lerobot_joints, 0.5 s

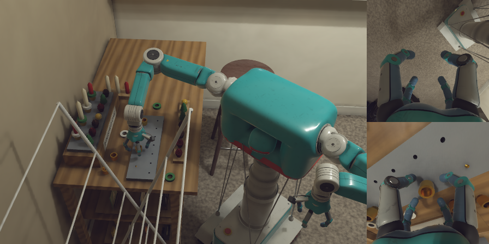R joints 58 92 -63 111 93 -75 68, 402 -445 809, 0 0 -100, 82 -57 0, 64, tips 0 -38 123, 38 0 123, 0 39 123, -39 0 123. L joints 57 91 -26 135 -67 102 -27, 306 337 964, -1 1 -100, 0 -100 -1, 70, tips 0 42 123, 41 0 123, 0 -41 123, -42 0 123. Torso joints 334. Base. Camera 1119 493 2100, -53 -49 -70, -67 74 0
{"right_j1.pos": 57.6, "right_j2.pos": 92.3, "right_j3.pos": -63.3, "right_j4.pos": 111.3, "right_j5.pos": 93.0, "right_j6.pos": -75.1, "right_j7.pos": 68.3, "right_grip.pos": 51, "right_thumb_x.pos": 0.0, "right_thumb_y.pos": -38.5, "right_thumb_z.pos": 122.8, "right_index_x.pos": 38.3, "right_index_y.pos": 0.0, "right_index_z.pos": 122.8, "right_middle_x.pos": 0.0, "right_middle_y.pos": 38.6, "right_middle_z.pos": 122.6, "right_ring_x.pos": -38.9, "right_ring_y.pos": 0.0, "right_ring_z.pos": 122.7, "left_j1.pos": 57.1, "left_j2.pos": 91.1, "left_j3.pos": -25.7, "left_j4.pos": 134.8, "left_j5.pos": -67.5, "left_j6.pos": 102.1, "left_j7.pos": -27.2, "left_grip.pos": 55, "left_thumb_x.pos": 0.0, "left_thumb_y.pos": 41.7, "left_thumb_z.pos": 123.4, "left_index_x.pos": 41.5, "left_index_y.pos": 0.0, "left_index_z.pos": 123.1, "left_middle_x.pos": 0.0, "left_middle_y.pos": -41.5, "left_middle_z.pos": 123.1, "left_ring_x.pos": -41.5, "left_ring_y.pos": 0.0, "left_ring_z.pos": 123.1, "t1.pos": 334.2, "forward.pos": 0.0, "left.pos": 0.0, "turn_left.pos": 0.0}

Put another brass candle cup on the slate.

{"right_j1.pos": 63.9, "right_j2.pos": 84.9, "right_j3.pos": -60.5, "right_j4.pos": 90.6, "right_j5.pos": 95.0, "right_j6.pos": -84.8, "right_j7.pos": 36.3, "right_grip.pos": 51, "right_thumb_x.pos": 0.0, "right_thumb_y.pos": -39.1, "right_thumb_z.pos": 122.8, "right_index_x.pos": 38.2, "right_index_y.pos": 0.0, "right_index_z.pos": 122.8, "right_middle_x.pos": 0.0, "right_middle_y.pos": 39.4, "right_middle_z.pos": 122.6, "right_ring_x.pos": -39.2, "right_ring_y.pos": 0.0, "right_ring_z.pos": 122.7, "left_j1.pos": 57.1, "left_j2.pos": 91.1, "left_j3.pos": -25.7, "left_j4.pos": 134.8, "left_j5.pos": -67.5, "left_j6.pos": 102.2, "left_j7.pos": -27.1, "left_grip.pos": 56, "left_thumb_x.pos": 0.0, "left_thumb_y.pos": 42.1, "left_thumb_z.pos": 123.6, "left_index_x.pos": 42.0, "left_index_y.pos": 0.0, "left_index_z.pos": 123.1, "left_middle_x.pos": 0.0, "left_middle_y.pos": -42.0, "left_middle_z.pos": 123.1, "left_ring_x.pos": -42.0, "left_ring_y.pos": 0.0, "left_ring_z.pos": 123.1, "t1.pos": 334.2, "forward.pos": 0.0, "left.pos": 0.0, "turn_left.pos": 0.0}
